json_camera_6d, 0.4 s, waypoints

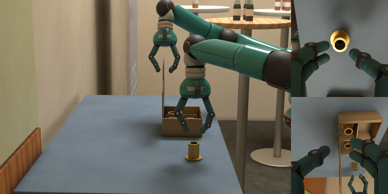R 71 -107 1816, -2 99 -16, 100 1 -4, 31, tips 0 -24 145, 12 24 146, -12 24 147. L 145 88 1430, 0 99 13, -100 -1 6, 31, tips 0 25 146, 12 -24 147, -12 -24 147. Base. Camera 510, 0 -97 -23
{"right": {"position": [0.071, -0.107, 1.816], "rotation": [0.042, 0.159, 0.986, 0.999, 0.013, -0.045], "gripper": 0.031, "thumb": [0.000, -0.024, 0.145], "index": [0.012, 0.024, 0.146], "middle": [-0.012, 0.024, 0.147]}, "left": {"position": [0.145, 0.088, 1.430], "rotation": [-0.062, 0.126, -0.990, -0.998, -0.008, 0.061], "gripper": 0.031, "thumb": [0.000, 0.025, 0.146], "index": [0.012, -0.024, 0.147], "middle": [-0.012, -0.024, 0.147]}, "base": [0.000, 0.000, 0.000]}

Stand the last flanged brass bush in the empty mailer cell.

{"right": {"position": [0.071, -0.107, 1.816], "rotation": [0.042, 0.159, 0.986, 0.999, 0.013, -0.045], "gripper": 0.031, "thumb": [0.000, -0.024, 0.145], "index": [0.012, 0.024, 0.146], "middle": [-0.012, 0.024, 0.146]}, "left": {"position": [0.143, 0.132, 1.441], "rotation": [-0.060, 0.126, -0.990, -0.998, -0.009, 0.060], "gripper": 0.039, "thumb": [0.000, 0.029, 0.146], "index": [0.012, -0.028, 0.147], "middle": [-0.012, -0.028, 0.147]}, "base": [0.000, 0.000, 0.000]}
